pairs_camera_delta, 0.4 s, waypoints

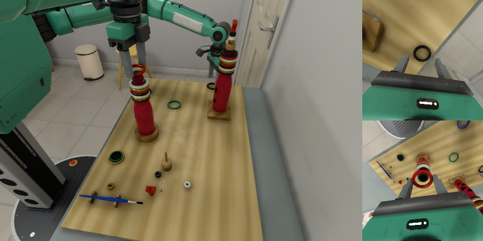R -123 -146 532, 0 73 69, 39 -63 67, 55. L 154 -197 918, -2 73 68, -27 -66 70, 70. Base. Camera 542, 1 -73 -69

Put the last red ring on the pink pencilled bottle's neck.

R: position x=+2 y=+24 z=+24 grip=-10 | L: position x=+0 y=+23 z=+20 | base forward=+0 left=+0 turn_left=+0.0
